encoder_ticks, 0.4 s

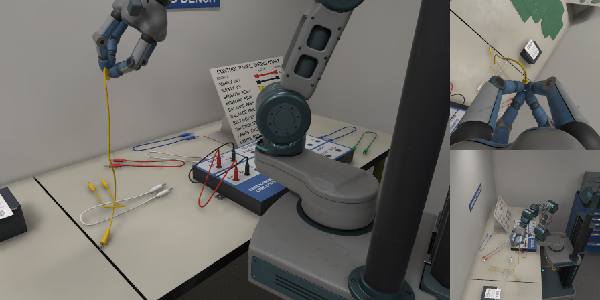R joints 17 -49 -27 113 -9 57 52, 498 162 1188, 46 38 -80, 88 -28 38, 5, tips 0 -15 155, 12 0 155, 0 9 153, -8 0 153. Torso joints 580. Base. Camera -93 601 1317, 53 -75 -41, -82 -58 0
2246,1492,1736,3338,1944,2697,2643,5,0,-15,155,12,0,155,0,9,153,-8,0,153,580,0,0,2048

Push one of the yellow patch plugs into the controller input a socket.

2236,1508,1699,3334,2027,2664,2939,0,0,8,140,-22,0,127,0,-21,129,22,0,129,580,0,0,2048
